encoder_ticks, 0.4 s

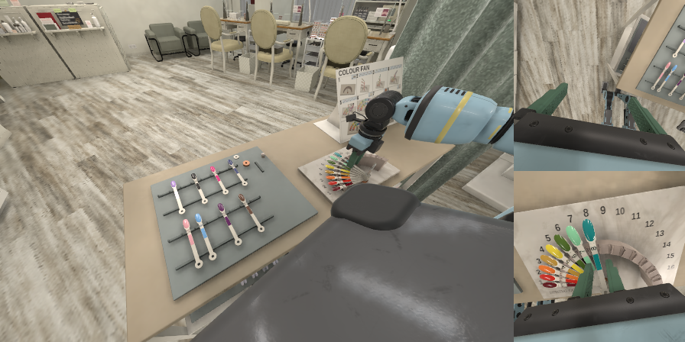R joints 118 101 -96 105 88 -82 7, 339 -593 57, -2 0 -100, -5 -100 0, 24. L joints 146 59 -85 114 -67 108 -120, 422 287 301, 0 0 -100, 0 -100 0, 110. Torso joints 346. Base. Head -37 47. Camera 198 -48 486, 54 -41 -73, -61 -79 0
3389,3201,955,3246,3051,1119,2128,24,3709,2719,1082,3347,1288,3278,678,110,346,0,0,2048,1623,2583

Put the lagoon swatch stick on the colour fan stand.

3403,3207,1011,3257,3067,1050,2131,24,3709,2720,1083,3348,1288,3278,678,110,346,0,0,2048,1623,2582
